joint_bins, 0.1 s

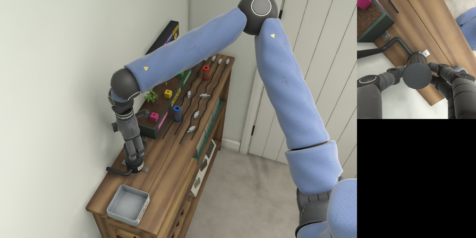R joints -34 137 35 109 -68 32 12, 706 -395 115, -1 -1 -100, -65 76 0, 47, tips 0 -35 176, 15 34 178, -15 34 177. Torso joints 446. Base. Camera 361 301 1081, 16 -66 -73, -97 -23 -1

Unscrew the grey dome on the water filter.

130 131 124 128 132 129 93 54 128 128 128 128 128 128 128 128 128 128 128 128 128
